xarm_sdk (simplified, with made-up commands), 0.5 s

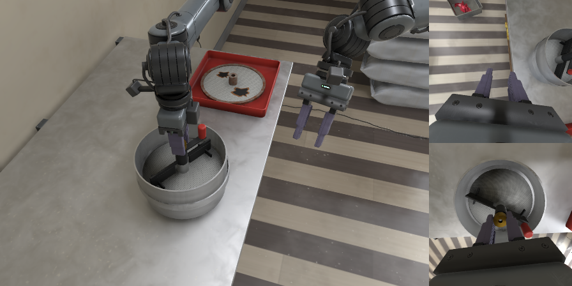R 649 -184 1009, 0 0 -100, -99 -16 0, 27. L 579 80 1046, 57 -12 -81, -20 -98 1, 35. Base. Camera 1120 70 1575, -64 -24 -73, -32 95 -2
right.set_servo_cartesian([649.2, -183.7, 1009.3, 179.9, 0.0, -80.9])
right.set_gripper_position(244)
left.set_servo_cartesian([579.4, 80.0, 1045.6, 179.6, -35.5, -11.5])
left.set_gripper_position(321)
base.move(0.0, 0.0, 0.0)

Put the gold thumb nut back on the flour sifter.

right.set_servo_cartesian([648.3, -184.2, 1009.2, 179.9, 0.0, -142.8])
right.set_gripper_position(147)
left.set_servo_cartesian([579.2, 79.6, 1045.6, 179.5, -35.5, -11.5])
base.move(0.0, 0.1, 0.0)
